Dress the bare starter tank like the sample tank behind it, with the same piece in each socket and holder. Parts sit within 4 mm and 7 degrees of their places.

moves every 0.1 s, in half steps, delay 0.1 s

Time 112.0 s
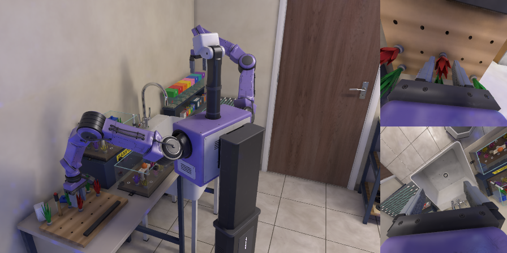C524 R511602672500600500429500430094e573583629 L367722521500600500460500408044e411606484

hold
hold
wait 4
L500494500
L503472500e509486486
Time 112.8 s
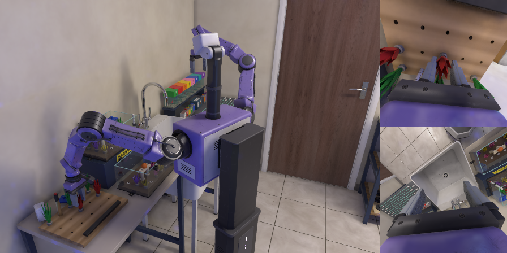C524 R511602672500600500429500430094e573583629 L367722521500600500460500408035e411606484

L511444504e521468481
L533418517e537444482
L559406531
L579404545
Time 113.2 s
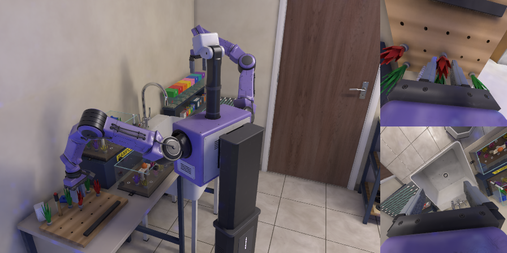C524 R511602672500600500429500430094e573583629 L368715522500600500460500408035e414602482

L588408556
L592414565e556432515
L592420571
L590426579
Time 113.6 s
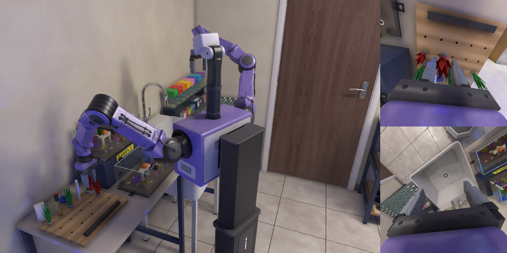C524 R511602672500600500429500430094e573583629 L382699530499600500460499408035e424589483

L588432586
L587438595e541462541
L585444601e535470546
L579454608502500499500
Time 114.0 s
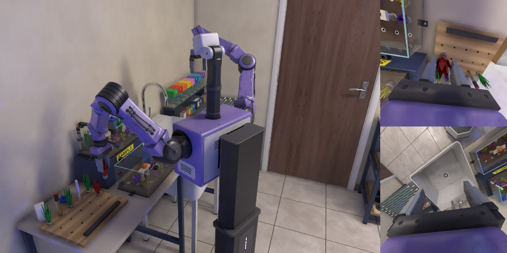C524 R511602672500600500429500430094e573583629 L398686546499600499460499408035e434579491

L576464613
L569482621
L566502626
L556532623
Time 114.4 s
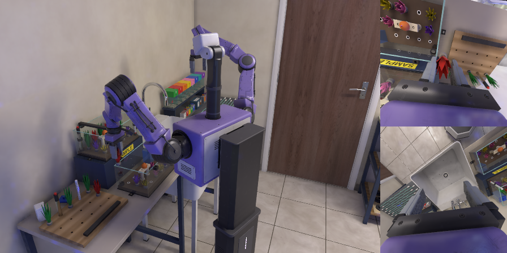C524 R511602672500600500429500430094e573583629 L410681564499600499460499408035e438577505

L546560616e490536613
L532588599e481550610
L522610576e477562603
L514626552e477568593
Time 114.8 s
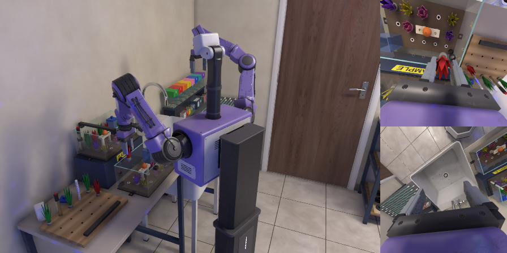C524 R511602672500600500429500430094e574583629 L417691582500600499460499408035e436584523

L509632531e476572581
L505618516
L503596508
L502562503
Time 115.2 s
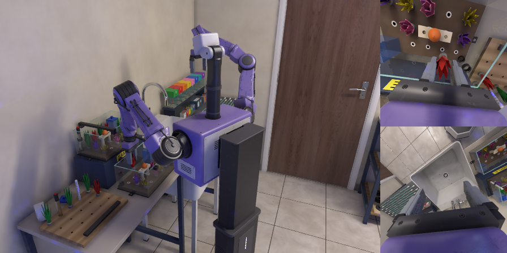C524 R511602672500600500429500430094e574583629 L418711588500600499460499408035e433594535

hold
hold
hold
hold
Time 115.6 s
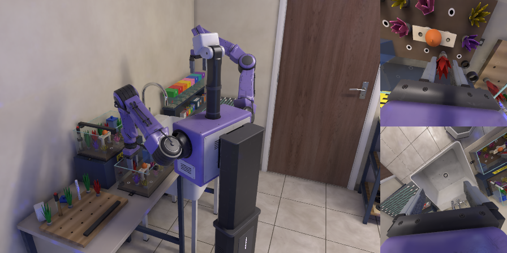C524 R511602672500600500429500430094e574583629 L419716588500600500460500408035e432597537

hold
L500504500
L499506498
L499510498
L500512500
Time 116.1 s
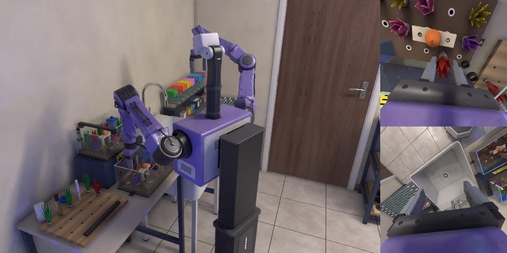C524 R511602672500600500429500430094e574583629 L419717588500600500460500408035e432597537

L500514500
L500512500
L500512500
L500512500
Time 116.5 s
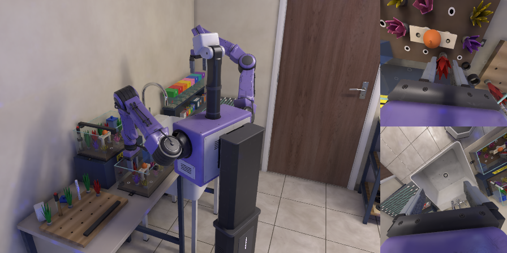C524 R511602672500600500429500430094e574583629 L419719588500600500460500408035e432598538

L500510500
hold
hold
hold
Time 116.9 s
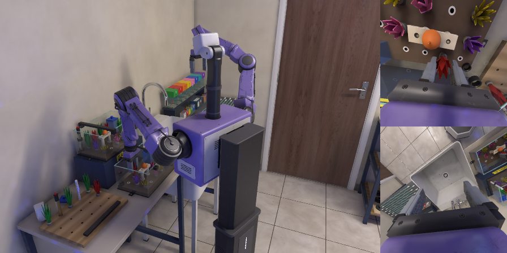C524 R511602672500600500429500430094e574583629 L419721588500600500460500408035e432599539

L502500499500500500510
L502500499500500500507
hold
L500500500
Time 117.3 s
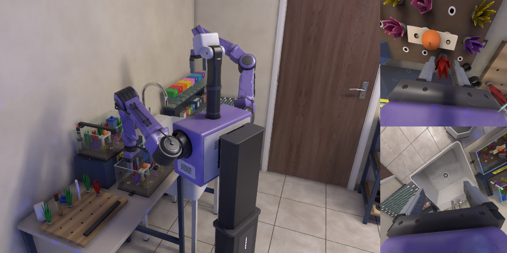C524 R511602672500600500429500430094e574583629 L419721588500600500460500408042e432599539

L500496500
L500472500
L499442498
L498408491
L497388480
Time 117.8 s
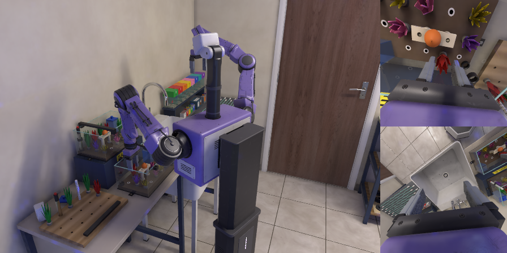C524 R511602672500600500429500430094e574583629 L418715588500600500460500408042e432597537

L490390450e509432413
L480406420
L461436396
L446462386499500498503
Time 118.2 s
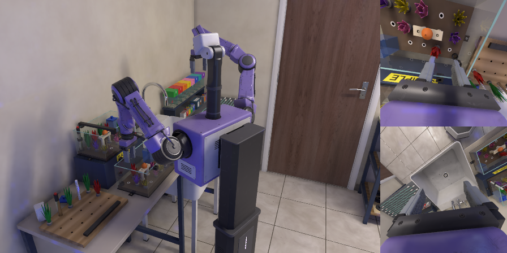C524 R511602672500600500429500430094e573583629 L416698579500600500460500408042e434586524

L429488386
L415506394e465506418
L401522407e455524434
L391534419e447538450
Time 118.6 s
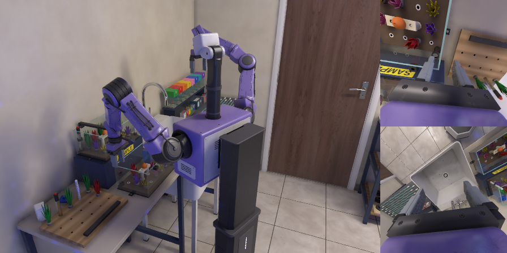C524 R511602672500600500429500430094e573583629 L402696560500600501460501408045e429583505

L384548437e443550471
L385558452e442560486
L406562469e448560502
L431558482e459552509
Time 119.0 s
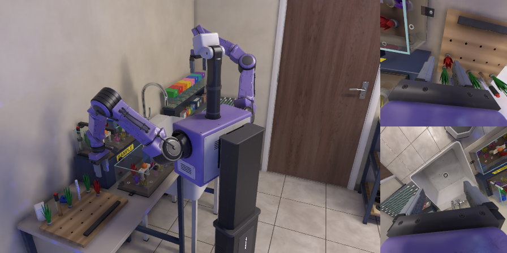C524 R511602672500600500429500430094e574583629 L386703551501600500460501408045e422590501

L461540492e474534509
Le489516506
hold
hold
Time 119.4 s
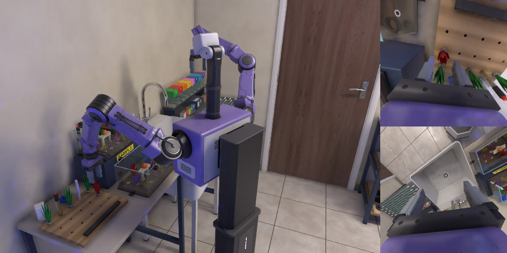C524 R511602672500600500429500430094e574583629 L379710550501600500460500408045e417596502

hold
hold
L500516500
L500532500
L500550500
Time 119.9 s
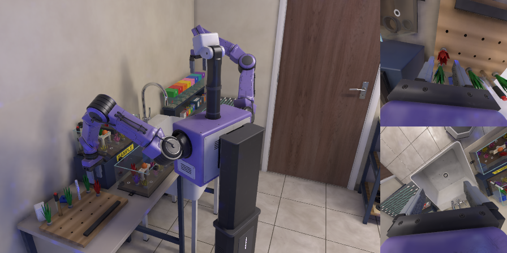C524 R511602672500600500429500430094e573583629 L379711550500600500460500408045e416598503

L500556500
L500552500
L499542498
L502528499
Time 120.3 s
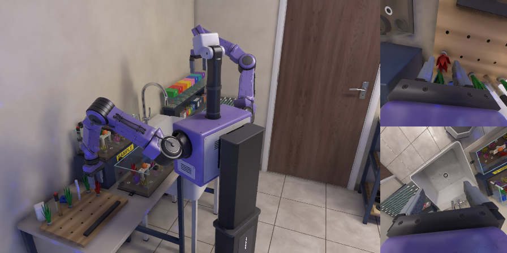C524 R511602672500600500429500430094e573583629 L379719550501600500460500408045e414601506

L502514499
hold
hold
L500500500500500500486
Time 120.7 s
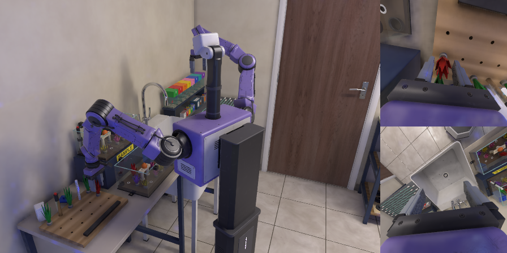C524 R511602672500600500429500430094e573583629 L379722550500600500460500408045e413603507

hold
hold
hold
L499494498
L500472500
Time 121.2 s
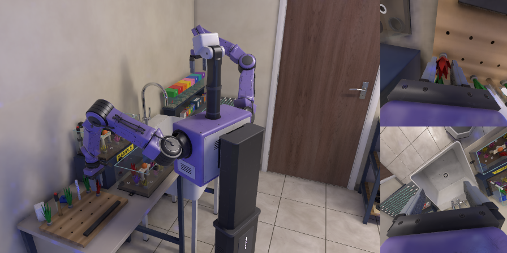C524 R511602672500600500429500430094e573583629 L379722550500600500460500408035e413603507

L500442500e515468476
L507408502e527448467
L515384506e538438461
L527372512e549432465
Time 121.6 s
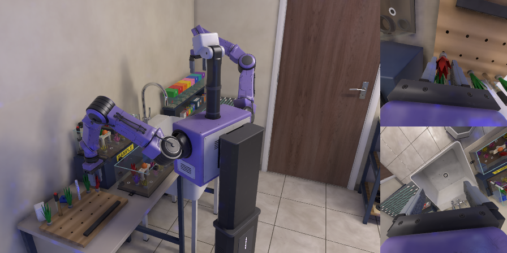C524 R511602672500600500429500430094e573583629 L380709550500600500460500408035e417596502

L542374519e555432470
L559384531e558436481
L574396542e558442494
L588416556e556450510
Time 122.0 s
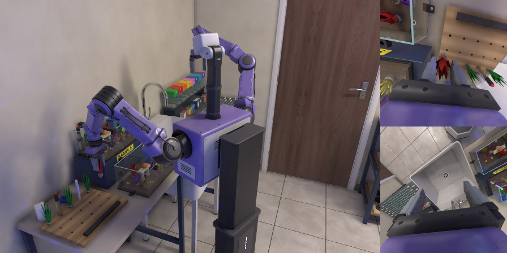C524 R511602672500600500429500430094e573583629 L388690554500600500460500408035e426585498

L595436569e553458527
L600460582e545470546
L599482591e539482561
L595502599e530494575
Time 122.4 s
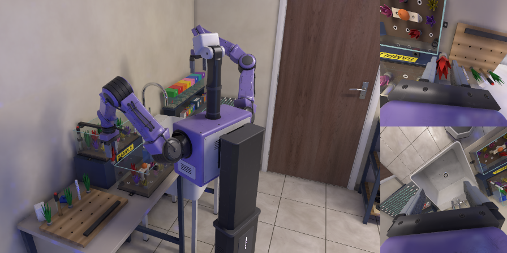C524 R511602672500600500429500430094e573583629 L402681565500600500460500408035e433580502

L589520601e524504585
L581534607e519516594
L574546607e516528601
L565558609e513540603
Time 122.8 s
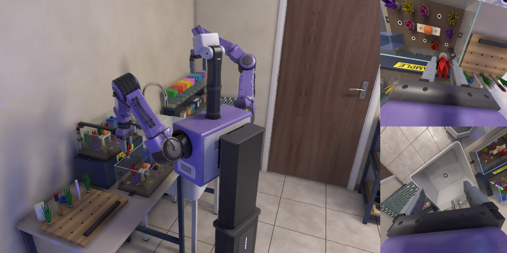C524 R511602672500600500429500430094e573583629 L418685584500600499460499408035e439581520

L557568608
L547578605
L539586601
L530596593
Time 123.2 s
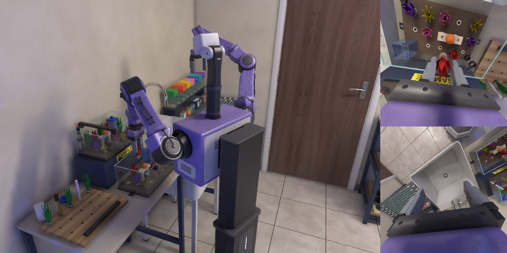C524 R511602672500600500429500430094e574583629 L426697601500600499460499408035e441590538

L525602582
L515598559
L508582537
L502554516
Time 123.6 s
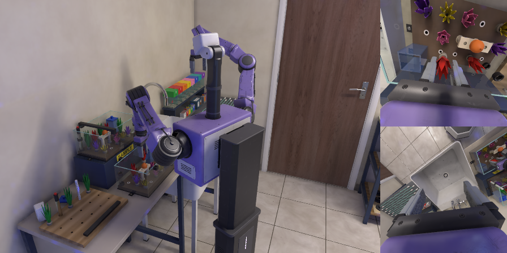C524 R511602672500600500429500430094e574583629 L430712612501600499460499408035e442601548

L499528506
hold
hold
hold
